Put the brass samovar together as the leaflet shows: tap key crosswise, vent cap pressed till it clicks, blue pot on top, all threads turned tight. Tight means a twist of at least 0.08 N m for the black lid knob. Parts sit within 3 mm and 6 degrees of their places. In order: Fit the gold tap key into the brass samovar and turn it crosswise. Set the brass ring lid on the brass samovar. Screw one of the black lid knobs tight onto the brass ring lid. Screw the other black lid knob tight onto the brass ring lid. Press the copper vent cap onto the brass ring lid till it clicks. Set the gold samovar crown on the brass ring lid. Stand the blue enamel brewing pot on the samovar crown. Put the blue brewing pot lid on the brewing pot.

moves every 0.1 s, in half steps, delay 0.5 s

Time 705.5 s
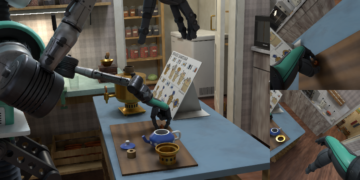C515 R519520436500600500591500541096t515488623i521606624m504606625r487607622l472604602e452536395 L525632579500600500403501475011t515471624i516435624m506456573r490459565l479460558e422566604

Lt500501500i500499500m500500501r500500501l500500501
L502498501t501494499i501505499m500499500r500499500l500501500
Li501506499m500499498r499499498l500500499
Lt501493499i501506499m500500497r500500497l500500498
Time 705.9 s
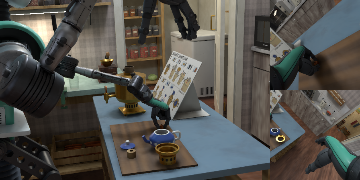C515 R519520436500600500591500541096t515488623i521606624m504606625r487607622l472604602e452536395 L525632579500600500403501475005t516467623i516438624m506456569r490459561l479460555e422566604

L500498500t500495499m500500497r500499497l500499498
Lt500494499i500506499m500500497l500499498
Lr500499498l500499498
Lt500493498i500507498m500499498r499499498
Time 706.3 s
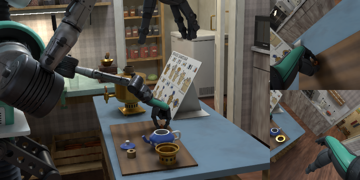C515 R519520436500600500591500541096t515488623i521606624m504606625r487607622l472604602e452536395 L525632580500600500403500475006t515468623i516438624m507456568r490459561l479460555e422566604

Li501508498
L499490502
L499472502t501493498
L495452509498498499500
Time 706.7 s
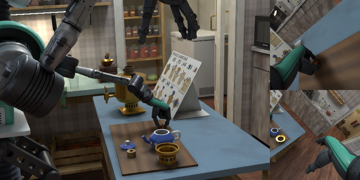C515 R519520436500600500591500541096t515488623i521606624m504606625r487607622l472604602e452536395 L525632580500600500403501475004t515467624i516439625m507456564r490458557l478459552e422566604

L483436525500492500500
L469426542500484500500
L458422555500480500500t501490497i502509497
L452422561499478502500t501489497i502511497e460466551
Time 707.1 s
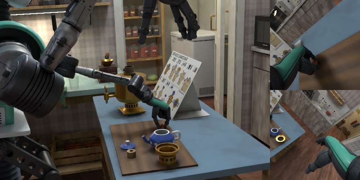C515 R519520436500600500591500541096t515488623i521606624m504606625r487607622l472604602e453536395 L525630580500600500403501475004t515467624i516439625m507455563r490457556l478458551e422565605

L451420563499478502500t501487496i502512496e459462548
L451420563499478502500t501486496i502514495e460466542
L451422563500478500500e460468538
L451422564499478502500
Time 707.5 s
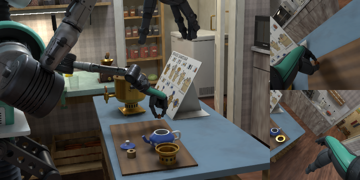C515 R519520436500600500591500541096t515488623i521606624m504606625r487607622l472604602e453536395 L521617586501600500406501467004t515467624i516439625m507455563r490457556l478458551e416560613

L451420564499478502500
L451422564501476503500
L451422564501476503500
L450424566499476502500
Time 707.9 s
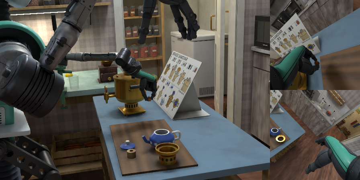C515 R519520436500600500591500541096t515488623i521606624m504606625r487607622l472604602e453536395 L510600599501600500412501452004t515466624i516440625m507455563r490457556l478458551e407553623

L448432570500476500500
L442444576499474502500e454470519
L438456580499472502500e450472517
L439472578500472500500e448482513
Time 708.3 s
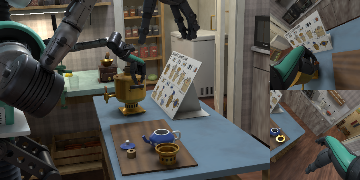C515 R519520436500600500591500541096t515488623i521606624m504606625r487607622l472604602e453536395 L500584612501600500421501438004t515466624i516440625m507455563r490457556l478458551e398547628

L442496571502474501500e450490510
L454516557501478503500
L473532535499486502500
L489530517
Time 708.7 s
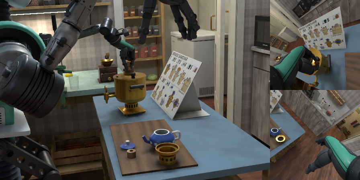C515 R519520436500600500591500541096t515488623i521606624m504606625r487607622l472604602e453536395 L488571628501600499434500425004t515466624i516440625m507455563r490457556l478458551e388541632

L497516505
L500504500502500501500
hold
hold
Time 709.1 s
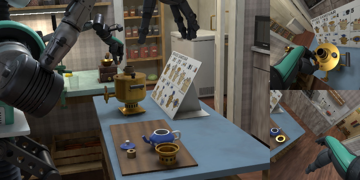C515 R519520436500600500591500541096t515488623i521606624m504606625r487607622l472604602e452536395 L477571641501600500448500414004t515466624i516440625m507455563r490457556l478458551e380540634

hold
Lt503486495
hold
hold
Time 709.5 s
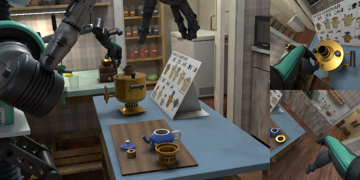C515 R519520436500600500591500541096t515488623i521606624m504606625r487607622l472604602e452536395 L476575643500600500449500414004t515466624i516440625m507455563r490457556l478458551e379541634

L500510500
L501524498
L501532498
L501532498
L498528499
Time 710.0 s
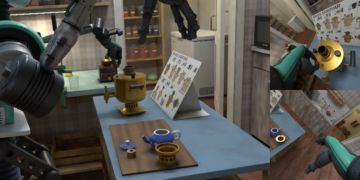C515 R519520436500600500591500541096t515488623i521606624m504606625r487607622l472604602e452536395 L476575643500600500449500414003t516466624i516440625m507455563r490457556l478458551e379541634

L498520499
L500510500
L500504500
Lt500486496
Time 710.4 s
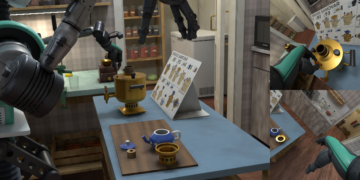C515 R519520436500600500591500541096t515488623i521606624m504606625r487607622l472604602e452536395 L477580642500600500449500414003t516466624i516440625m507455563r490457556l478458551e379542633

hold
hold
L500502500
L500504500
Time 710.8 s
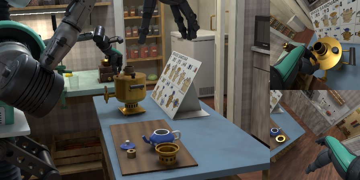C515 R519520436500600500591500541096t515488623i521606624m504606625r487607622l472604602e452536395 L477583642500600500449500414003t516466624i516440625m507455563r490457556l478458551e378543633

L500506500
L500506500
L500506500
L500504500
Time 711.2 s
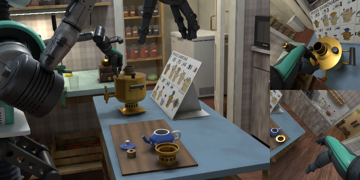C515 R519520436500600500591500541096t515488623i521606624m504606625r487607622l472604602e452536395 L477583642500600500449500414003t515466624i516440625m507455563r490457556l478458551e378543633

L500504500
L500506500t503486495
L500506500
L498508499
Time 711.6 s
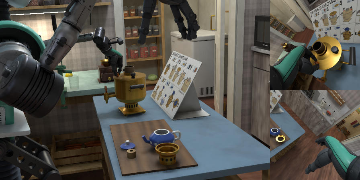C515 R519520436500600500591500541096t515488623i521606624m504606625r487607622l472604602e452536395 L477585642500600500449500414003t515466624i516440625m507455563r490457556l478458551e378544633

L500510500
L500512500
L500500500
hold
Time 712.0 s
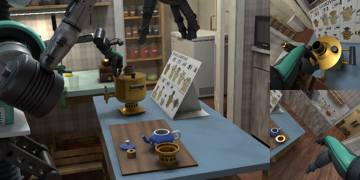C515 R519520436500600500591500541096t515488623i521606624m504606625r487607622l472604602e452536395 L477586642500600500449500414004t515466624i516440625m507455563r490457556l478458551e378544633

hold
hold
hold
hold
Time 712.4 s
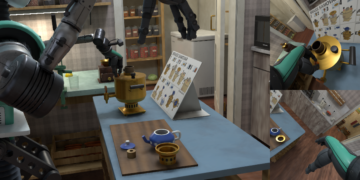C515 R519520436500600500591500541096t515488623i521606624m504606625r487607622l472604602e452536395 L477586642501600500449500414004t515466624i516440625m507455563r490457556l478458551e378544633

Lt501491498i501508498
Lt500498500i500501500
Lt500501500i500499500
Lt500502500i500499500
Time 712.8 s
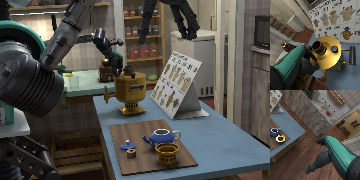C515 R519520436500600500591500541096t515488623i521606624m504606625r487607622l472604602e452536395 L477586642500600500449500414004t516466624i516440625m507455563r490457556l478458551e378544633

Lt500502500i500498500
Lt500502500i500498500
Lt500502500i500498500
Lt500503500m500500502r500501502l500500501
Li499498500m500501506r500500504l500501504
Lt500502500r500501503l500501503
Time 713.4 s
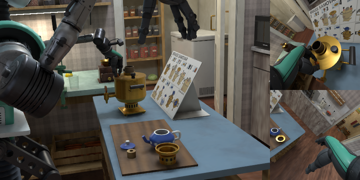C515 R519520436500600500591500541096t515488623i521606624m504606625r487607622l472604602e452536395 L477586642500600500449500414007t515468624i516438625m507455563r490457556l478458551e378544633

Lm500503505r500502506l501502505
Lm500501504l501500503
Lm500501504r500499503
Lr500500502l500500502
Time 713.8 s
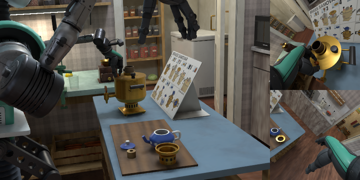C515 R519520436500600500591500541096t515488623i521606624m504606625r487607622l472604602e452536395 L477586642500600500449500414011t515471624i516435625m507455565r490458558l478459553e378544633

Lm500500502r500500502
L498492499t500505500i500495500
L498474499t500511500i500490500m499499501
L500452496t500515500i500485500m499499501r500500501l501501501
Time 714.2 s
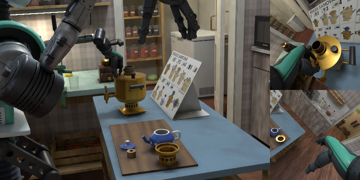C515 R519520436500600500591500541096t515488623i521606624m504606625r487607622l472604602e452536395 L477586642500600500449500414011t515472624i515434625m507457571r490459563l478460557e378544633

L504432488500502500500t500517500i500483500m500499501
L510424472500508500500t500518500i500482500
L520434445500516500500t500518500i500483500
L527456419500522500500t500515500i500484499
L531488406500526500500t500511499e538502493
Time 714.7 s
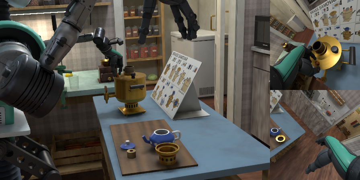C515 R519520436500600500591500541096t515488623i521606624m504606625r487607622l472604602e452536395 L476583642500600500449500414022t515479624i515427625m506457573r490459565l478460559e378543633

L533514402500528500500t500506499i500495499e539506491
L533528402498528499500e540512489
L533534402497526501500e540518487
L532536404499526502500
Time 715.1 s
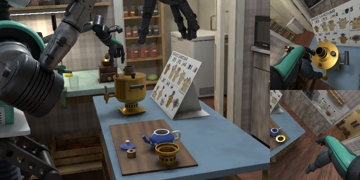C515 R519520436500600500591500541096t515488623i521606624m504606625r487607622l472604602e452536395 L480568634501600500443500418057t515502625i515404625m507456574r490459566l479461560e384541633

L532536404500526500500
L533538402500526500500
L533536402498528499500
L532536404498528499500e548516473
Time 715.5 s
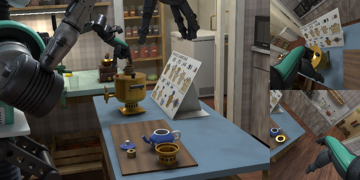C515 R519520436500600500591500541096t515488623i521606624m504606625r487607622l472604602e452536395 L486571613500600500427500431069t515510624i515396624m507456574r490459566l479461560e393543631

L532534404499526497500
L533534402501526498500
L531536401500526500500
L530536403498528499500
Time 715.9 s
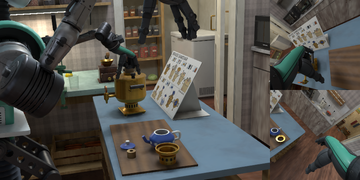C515 R519520436500600500591500541096t515488623i521606624m504606625r487607622l472604602e452536395 L494580589500600500414500449069t515510624i515396624m507456574r490459566l479461560e403548626

L532536404498528499500e546514456
L532534404498526499500
L532534404500526500500
L530536403500526500500
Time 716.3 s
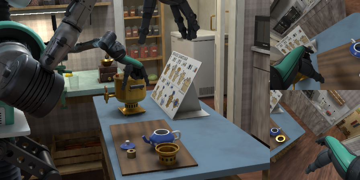C515 R519520436500600500591500541096t515488623i521606624m504606625r487607622l472604602e453536395 L501587571500600500407500464069t515510624i515396624m507456574r490459566l479461560e414552618

L531536401499526497500
L531536401499526497500e537510438
L532536404498528499500e537506434
L532534404498528499500e533506429
